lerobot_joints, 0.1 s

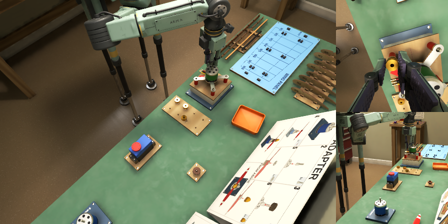R joints 51 115 -73 113 119 -94 161, 621 90 966, 0 0 -100, 100 -6 0, 20. Torso joints 590. Camera 1095 -364 1648, -47 24 -85, 56 83 -8
{"j1.pos": 50.7, "j2.pos": 114.8, "j3.pos": -73.3, "j4.pos": 113.4, "j5.pos": 119.5, "j6.pos": -94.3, "j7.pos": 160.9, "grip.pos": 17, "t1.pos": 590.3}

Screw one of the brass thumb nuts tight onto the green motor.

{"j1.pos": 49.2, "j2.pos": 110.1, "j3.pos": -70.6, "j4.pos": 113.6, "j5.pos": 116.4, "j6.pos": -98.5, "j7.pos": 136.0, "grip.pos": 30, "t1.pos": 591.1}
